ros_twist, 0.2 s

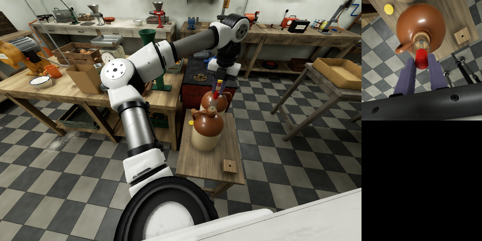R 650 -269 427, 0 0 -100, -64 -77 0, 21. Base. Camera 245 -16 747, 64 -13 -76, -21 -98 0

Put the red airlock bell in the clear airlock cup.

twist: {linear: {x: 0.000, y: 0.000, z: -0.068}, angular: {x: -0.02, y: 0.00, z: 0.00}}
gripper: {position: 0.017}
cmd_vel: {linear: {x: 0.000, y: 0.000}, angular: {z: 0.00}}
